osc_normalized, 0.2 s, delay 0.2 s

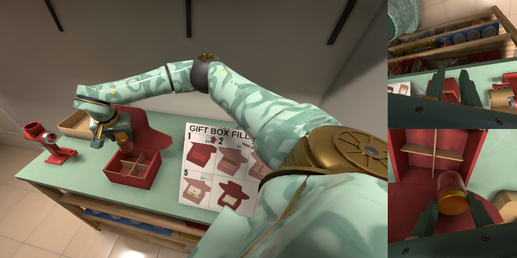R 588 -182 181, 28 -18 -94, 59 81 2, 49. L 521 255 237, 2 -39 -92, 100 0 2, 24. Base. Head -48 42. Camera 123 -62 581, 50 -55 -67, -74 -67 0

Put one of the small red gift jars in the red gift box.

[0.003, 0.001, 0.001, 0.000, 0.000, 0.000, 0.28, 0.000, 0.000, 0.000, 0.000, 0.000, 0.000, 0.56, 0.000, 0.000, 0.000, 0.000, 0.000]
